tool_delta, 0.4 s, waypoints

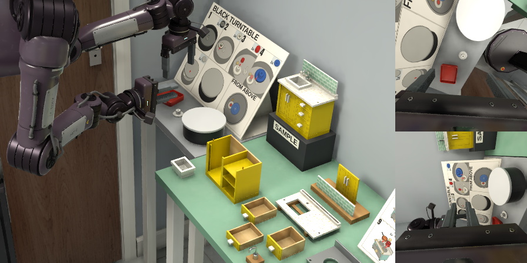R -40 954 1601, 76 11 64, -9 99 -7, 18. L -27 985 1797, 0 100 0, -62 0 -79, 110. Base. Camera 1154, 2 56 83, 100 -3 0

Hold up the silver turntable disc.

R499542504 L500501542500500500500 B500500500
